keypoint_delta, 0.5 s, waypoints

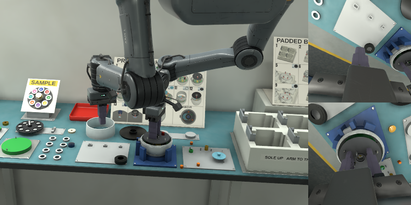R 32 682 1277, 0 100 0, 31 0 95, 32. L -161 623 1252, 0 100 0, 93 0 36, 0. Base. Camera 780, 2 40 92, 100 -4 0

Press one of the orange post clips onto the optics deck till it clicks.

R542475482498500506500500496 L500500500505501502496501499 B500500500
